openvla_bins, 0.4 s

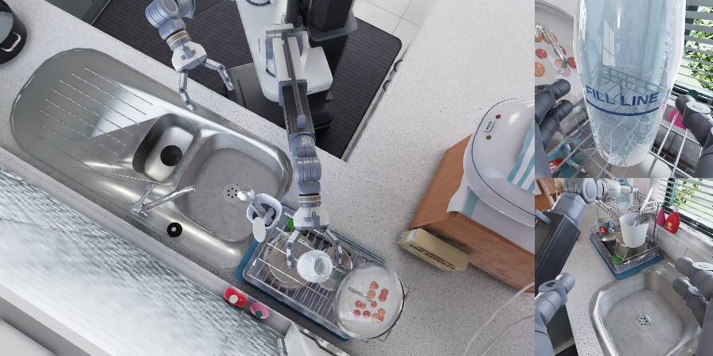R -155 -226 1058, 48 85 22, -85 52 -12, 100, tips 0 -59 146, 12 58 147, -12 58 147. L 124 221 1023, 8 100 2, -100 8 0, 105, tips 0 62 146, 12 -60 147, -12 -61 147. Camera 1545, 0 -22 -98

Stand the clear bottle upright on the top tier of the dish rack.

128 128 128 128 128 128 203 128 128 128 128 128 128 128 128 128 123 67 119 128 128 128 222 128 128 128 128 128 128 128 128 128
